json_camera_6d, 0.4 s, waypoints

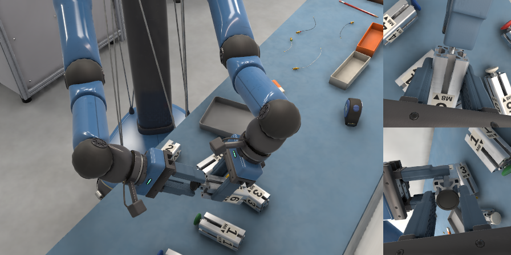R 4 118 868, 86 27 44, -49 70 53, 35. L 55 129 890, -49 65 58, -16 -72 67, 40. Camera 870, 0 -69 -73
{"right": {"position": [0.004, 0.118, 0.868], "rotation": [0.164, 0.667, -0.727, -0.487, 0.695, 0.528], "gripper": 0.035}, "left": {"position": [0.055, 0.129, 0.890], "rotation": [-0.855, -0.239, -0.460, -0.160, -0.722, 0.673], "gripper": 0.040}}

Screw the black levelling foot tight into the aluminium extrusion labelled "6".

{"right": {"position": [0.003, 0.118, 0.868], "rotation": [0.164, 0.667, -0.726, -0.487, 0.695, 0.529], "gripper": 0.026}, "left": {"position": [0.054, 0.129, 0.889], "rotation": [-0.857, -0.241, -0.455, -0.155, -0.722, 0.674], "gripper": 0.030}}
